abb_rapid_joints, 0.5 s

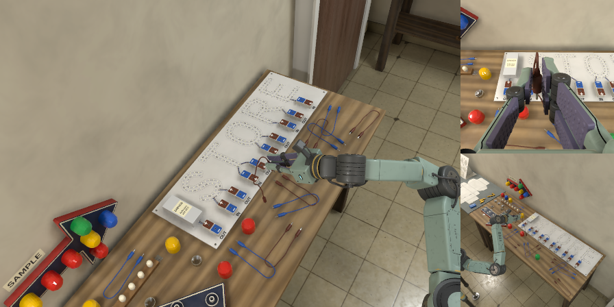R joints 54 101 -50 111 -107 79 44, 791 65 1161, 84 25 -48, 28 -96 0, 11. Torso joints 567. Base. Camera 281 558 2102, 52 -36 -78, -65 -76 -8
MoveAbsJ [53.7,101.3,-49.6,111.3,-107.0,79.1,44.4], vmax, fine, tool0;
g_MoveTo 11.0;
Set_torso [566.8];
Set_base [0.0,0.0,0.0];

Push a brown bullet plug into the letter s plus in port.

g_MoveTo 8.7;
